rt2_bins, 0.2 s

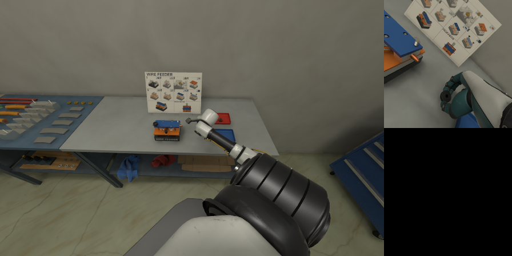R 428 -483 54, 1 0 -100, 82 -58 1, 21, tips 15 29 124, 24 65 125, 7 64 125, -10 40 59, -21 39 54. Base. Head -43 47. Camera 50 -60 675, 50 -46 -73, -68 -74 0

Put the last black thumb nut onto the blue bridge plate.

0 153 147 161 128 128 186 239 128 128 128 128 128 128 128 128 128 128 129 127 128 129 127 128 128 128 128 128
